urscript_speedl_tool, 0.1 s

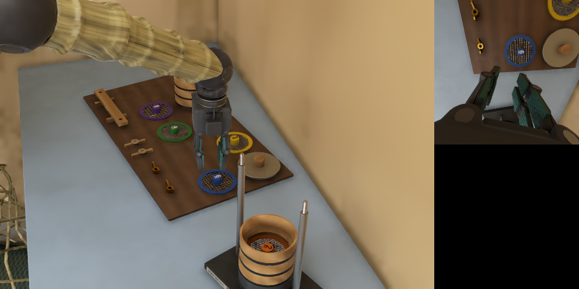R -16 808 1076, -2 100 0, 99 2 14, 37. Base. Camera 942, 0 58 81, 100 0 0

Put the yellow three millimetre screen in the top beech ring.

speedl(in_tool([0.219, 0.088, 0.049, 0.04, -0.02, 0.31]), a=5)
rq_move(172)
set_base([0.000, 0.000, 0.00])
